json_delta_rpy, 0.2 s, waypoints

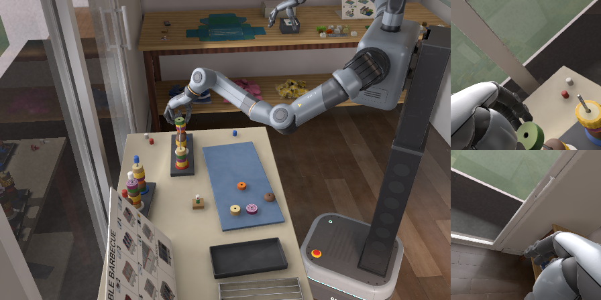R 542 -271 393, 0 0 -100, 100 0 0, 96, tips 17 -13 122, 29 106 123, 6 107 125, -18 107 121. L 729 338 183, 0 0 -100, -90 -44 0, 37, tips 16 -21 123, 26 -75 125, 6 -74 125, -13 -41 59. Base. Camera -119 1554 1121, 38 -71 -60, -89 -46 -1

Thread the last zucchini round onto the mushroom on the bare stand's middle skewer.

{"right": {"position": {"x": 0.1, "y": 0.0, "z": 0.0}}, "left": {"position": {"x": 0.2, "y": 0.0, "z": 10.8}, "rotation": {"roll": -0.3, "pitch": 0.0, "yaw": 0.1}, "grip": 0.45, "thumb": {"thumb_x": 0.1, "thumb_y": 3.3, "thumb_z": 0.0}, "index": {"index_x": -0.1, "index_y": -1.7, "index_z": 0.0}, "middle": {"middle_x": 0.0, "middle_y": -3.1, "middle_z": 0.0}, "ring": {"ring_x": 0.0, "ring_y": 0.0, "ring_z": 1.0}}, "base": {"forward": 0.1, "left": 0.0, "turn_left": 0.0}}
